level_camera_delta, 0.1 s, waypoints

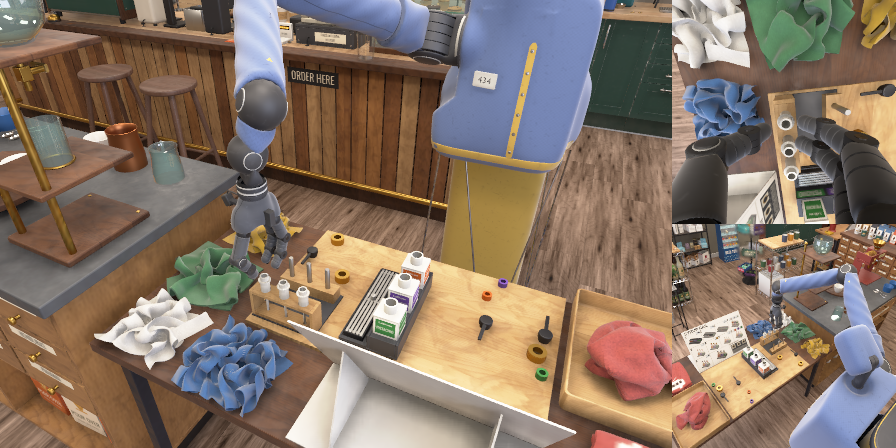R -169 638 793, 0 100 0, 60 0 80, 32, tips 0 -28 176, 15 27 178, -15 26 178. Base. Camera 803, -1 56 83, 100 1 0

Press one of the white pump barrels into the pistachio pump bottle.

R500515500499501500501t500500500i500500500m500500500 B500500500
